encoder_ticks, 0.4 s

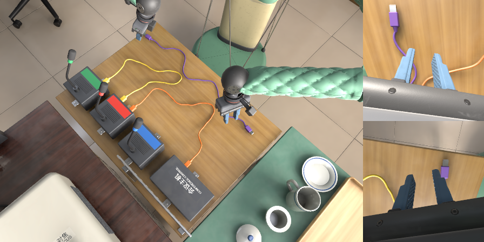R joints 94 63 -108 137 -105 93 -17, 524 -307 71, 1 -26 -96, -100 -4 0, 30. L joints 97 44 -109 118 -105 83 -54, 699 179 70, 16 20 -97, 76 -65 0, 30. Torso joints 577. Camera 1124 164 1017, -33 -14 -93, -45 89 2
3114,2769,814,3605,849,3105,1849,30,3147,2543,802,3386,848,2991,1433,30,577

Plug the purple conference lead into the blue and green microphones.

3103,2767,815,3637,881,3117,2027,30,3155,2627,786,3409,853,3007,1516,30,571
